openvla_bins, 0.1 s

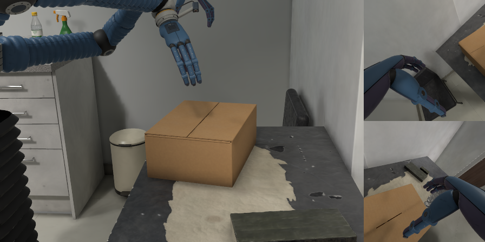R 25 -133 1231, 28 89 36, 18 32 -93, 116, tips 15 -27 139, 23 111 143, 6 111 142, -11 111 137. L 31 -356 1611, 4 95 32, -99 0 13, 116, tips 15 27 139, 23 -111 142, 6 -111 142, -10 -112 137. Camera 556, -4 -95 -32

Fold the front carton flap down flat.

done
